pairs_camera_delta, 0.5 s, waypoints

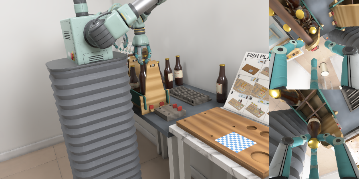R 44 -154 1229, 11 95 30, 71 14 -69, 21, tips 0 -19 145, 15 9 145, -17 9 146. L -85 -306 1551, 13 95 29, 44 21 -87, 63, tips 0 39 147, 34 -20 147, -34 -20 147. Base. Camera 538, -11 -94 -31

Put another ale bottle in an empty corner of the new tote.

R: position x=+6 y=+51 z=+17 rotation rx=+0.1 ry=+0.0 rz=+0.0 grip=-15 thumb thumb_x=+0 thumb_y=+27 thumb_z=-16 index index_x=-33 index_y=-18 index_z=-26 middle middle_x=+35 middle_y=-21 middle_z=-28 | L: position x=+0 y=+0 z=+0 grip=-1 thumb thumb_x=+0 thumb_y=+1 thumb_z=+0 index index_x=+0 index_y=-1 index_z=+0 middle middle_x=-1 middle_y=+0 middle_z=+0 | base forward=+0 left=+0 turn_left=+0.0
